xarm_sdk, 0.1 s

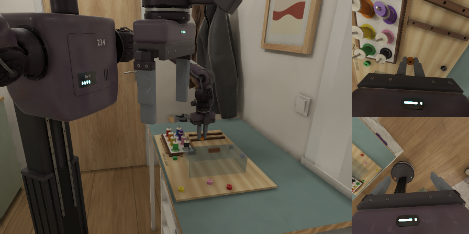R 466 -212 450, 0 0 -100, 0 -100 0, 110. L 317 494 77, 0 0 -100, 71 71 0, 18. Base. Camera 623 -545 559, -37 87 -34, 92 40 1
right.set_servo_cartesian([466.1, -211.9, 450.4, -180.0, 0.1, 0.0])
right.set_gripper_position(850)
left.set_servo_cartesian([316.6, 494.3, 76.7, 180.0, 0.2, 134.9])
left.set_gripper_position(140)
base.move(0.0, 0.0, 0.0)

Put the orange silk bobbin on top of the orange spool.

right.set_servo_cartesian([465.2, -212.0, 450.8, -179.9, 0.0, 0.0])
left.set_servo_cartesian([271.2, 493.4, 104.8, 180.2, 0.2, 134.9])
left.set_gripper_position(0)
